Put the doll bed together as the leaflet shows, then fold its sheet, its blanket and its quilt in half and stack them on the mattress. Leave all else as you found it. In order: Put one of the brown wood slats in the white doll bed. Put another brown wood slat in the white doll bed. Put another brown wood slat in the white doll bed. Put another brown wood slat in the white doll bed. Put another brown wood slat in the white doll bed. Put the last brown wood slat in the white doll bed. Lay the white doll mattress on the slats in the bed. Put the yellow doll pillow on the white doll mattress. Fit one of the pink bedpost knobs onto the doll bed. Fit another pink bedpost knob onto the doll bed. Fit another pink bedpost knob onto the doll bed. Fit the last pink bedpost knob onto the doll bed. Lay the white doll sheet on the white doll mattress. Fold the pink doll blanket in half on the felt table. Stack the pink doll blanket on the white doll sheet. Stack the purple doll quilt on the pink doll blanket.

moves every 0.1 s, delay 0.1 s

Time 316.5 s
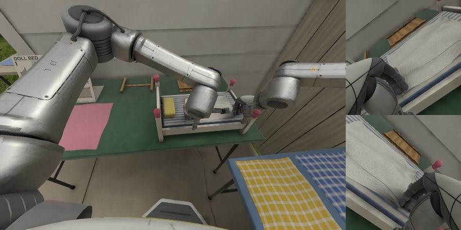C548 R578610347509599494492507599047t513519634i525581636m506583635r488583631e638519278 L521610339504600494508494401046t514480634i525418635m506419636r488418631e446522339 E506548

R496486503t498490500i500511500m500511500r500511500 L499486504t498510500i500490500m500486499r500489500
R494486507t498489500i499507500m500511500r500511500 L500485508t498511500i500491500m501491499r500489500
R492487510501500500500t499491500i499504500m500509500r500509500 L500487512t498510500i500492500m501494500r500490500
R491491513502500501500t499494500 L499491516502500500500
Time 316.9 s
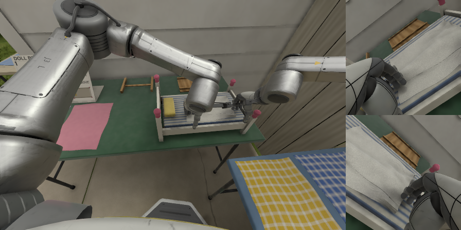C548 R577605349509599494492507599075t511506634i525599635m506596635r488597632e637517278 L522605341504600494509493401075t511493634i525403636m506402635r488404631e445519338 E506548

R490495516503500501500e493499512 L500494518503500500500m500498500
R490498516504500501500e491500514 L500497519504500499500
R491500516504500501500 L499500520504500499500
R491502515504500501500 L499502519504500499500
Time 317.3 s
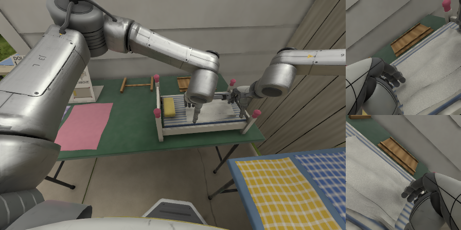C548 R573603356508600497492503600085t510500634i525601635m506601635r488602632e634516282 L522603349504600497508497400086t510500634i525398636m506398636r488398631e443518337 E506548

R492504514504500501500 L500503516504500499500
R494506510503500501500 L499505513503500500500
R497507507 L498507509502500500500
R498508505 L499508506
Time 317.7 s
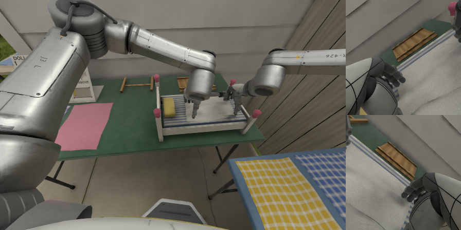C548 R570604362507600502491499600085t510500634i525601635m506601635r488602632e632518287 L522604356505600502508501400086t510500634i525398636m506398635r488398631e443519338 E506548

R498508504 L499508504
R498507503 L498508503
R499506502 L498507502
R499505500 L499505501
